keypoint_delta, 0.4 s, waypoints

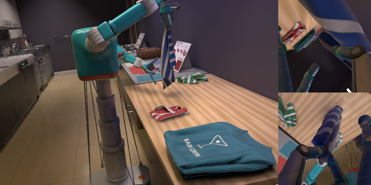R 179 66 1685, 5 99 15, -98 8 -17, 0, tips 0 -6 121, 75 0 122, 0 4 120, -76 0 121. L 86 377 1724, 58 22 -79, 80 1 60, 36, tips 0 25 123, 93 0 112, 0 -24 123, -93 0 111. Base. Camera 1357, -3 29 96, 99 11 0

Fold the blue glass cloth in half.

R501501500t500523480i500500500m500469470r499500500 L518510491490499488495499497t500500501i504500496m500500501r497500497 B500500500
